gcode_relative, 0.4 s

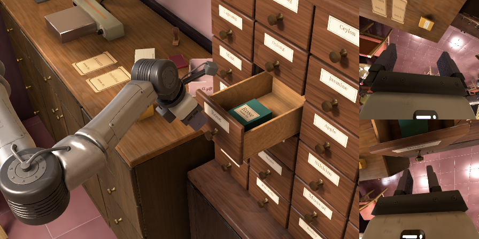R 380 -550 362, 49 -9 -87, -17 -98 0, 34. L 620 25 517, 0 0 -100, 0 -100 0, 94. Base. Camera -182 -1203 1079, 48 60 -64, 75 -66 -6

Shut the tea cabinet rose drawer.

T1 G91 G1 X-4.3 Y0.8 Z-63.1 A-0.9 B-4.6 C0.0 S0.0
